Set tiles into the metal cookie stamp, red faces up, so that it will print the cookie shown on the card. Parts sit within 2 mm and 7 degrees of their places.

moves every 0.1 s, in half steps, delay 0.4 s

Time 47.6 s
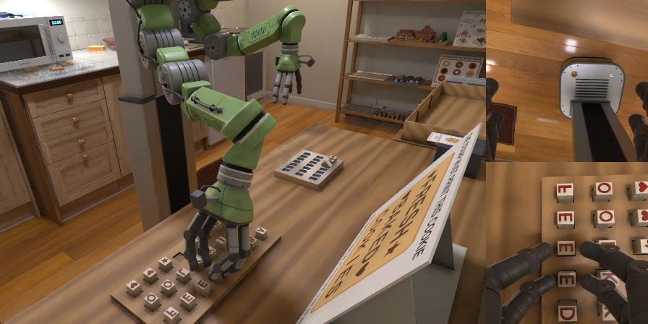C527 R482611366472588462420500560025t518479646i518520647m482520647r482480647e462552458 L537592560500600500453500411126t518574647i518426647m482426647r482574647e474553599

R498500502t500504500i500495500m500499500r500501500
Rt500504501i500495500
Rt500504500i500494499m500500499r500500499
Rt500505500i500494499
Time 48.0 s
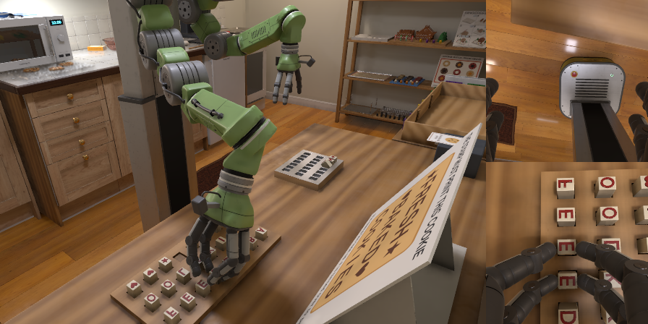C527 R482613367472588462420500560017t518483646i518516647m482517647r482483647e462553458 L537592560500600500454500411126t518574647i518426647m482426647r482574647e474553599

Rt500506500i500495500
Ri500496500
Rt500505500i500497500
Rt500502499i500497499m500496499r500504499
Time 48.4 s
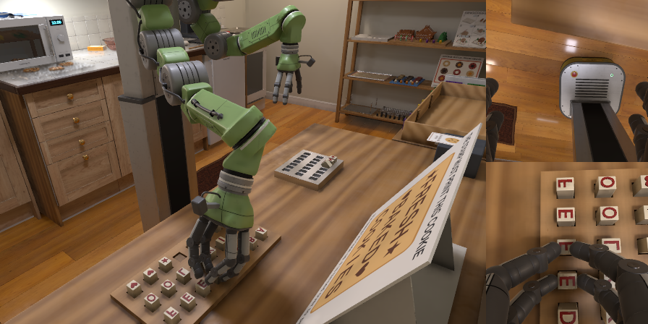C527 R482614367472588462420500560006t518488647i518510646m482517647r482483647e462553458 L537592561500600500454500411126t518574647i518426647m482426647r482574647e475553599

R500496502t500505497i500492496m500491497r500510497
R500492502t500502498i500496498m500495499r500505499
R498488502i500496498
R498482502r500504499
R498476504
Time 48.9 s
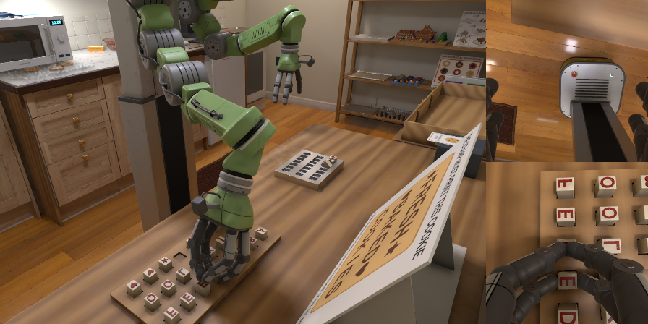C527 R482614367472588462420500560000t518493647i518507647m482517646r482483646e462553458 L537592560500600500454500411126t518574647i518426647m482426647r482574647e474553599

R500474504
R500476502
R500484502
hold
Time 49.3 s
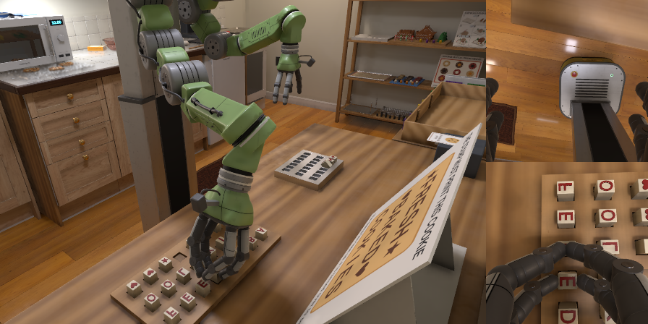C527 R482612366472588462420500560000t518493646i518506646m482517647r482484647e462553458 L537592560500600500454500411126t518574647i518426647m482426647r482574647e474553599

hold
R502490506
R506480514
R516478530
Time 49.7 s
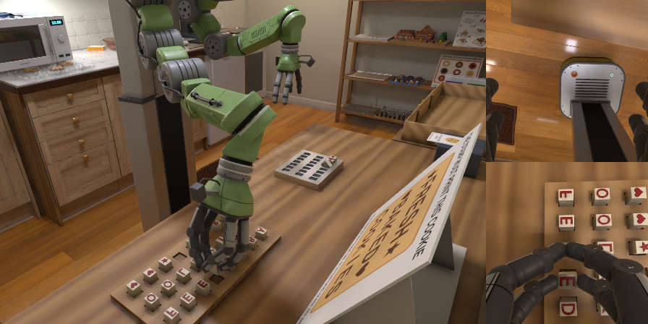C527 R482607366472588462420501560000t518493646i518506646m482517647r482484647e462551458 L537592561500600500454500411126t518574647i518426647m482426647r482574647e474553599

R528480546
R542486566
R552492580
R556496586
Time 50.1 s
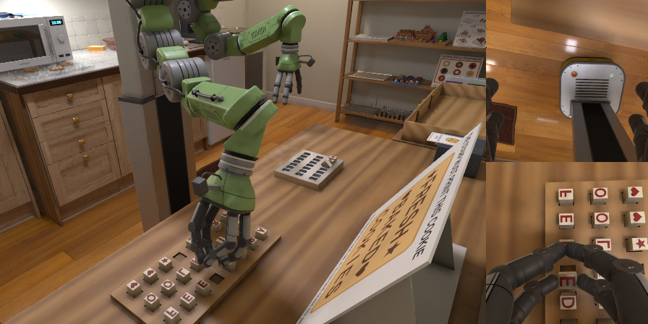C527 R483605368472588462420501560000t518493646i518506646m482517647r482484647e462551459 L537592560500600500454500411126t518574647i518426647m482426647r482574647e475553599

R558498586
R558500584
R556500584
R556500586
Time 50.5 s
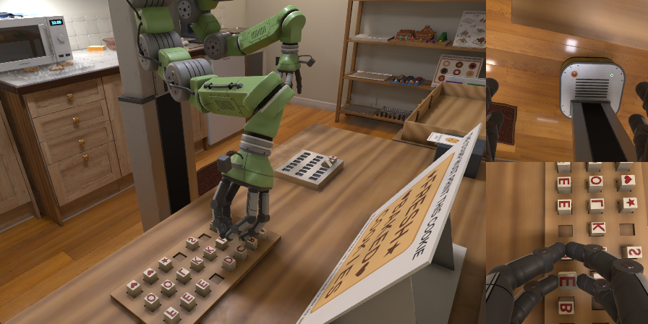C527 R493603383472588462420501560000t518493646i518506646m482517647r482484647e464554467 L537592561500600500454500411126t518574647i518426647m482426647r482574647e475553599

R556500586i500497498
R556500586
R558498586t500502499
R558498584i500497499
